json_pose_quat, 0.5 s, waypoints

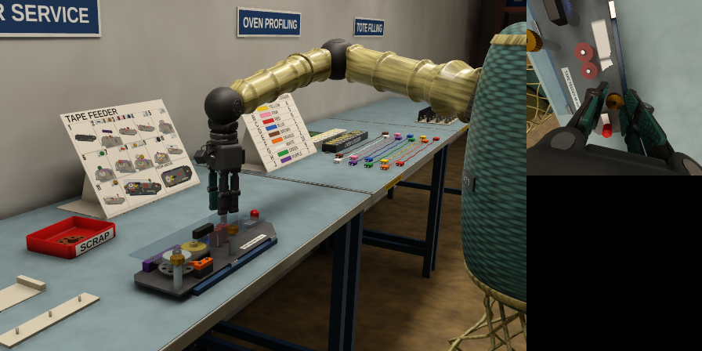R 676 -252 91, 0 0 -100, 57 -83 0, 30. Base. Camera 550 985 488, 3 -97 -25, -100 -3 2
{"arm": {"position": [0.676, -0.252, 0.091], "rotation": [0.002, -0.955, -0.296, 0.000], "gripper": 0.030}, "base": [0.000, 0.000, 0.000]}

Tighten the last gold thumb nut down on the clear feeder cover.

{"arm": {"rotation": [-0.001, -0.999, 0.035, 0.001], "gripper": 0.019}}
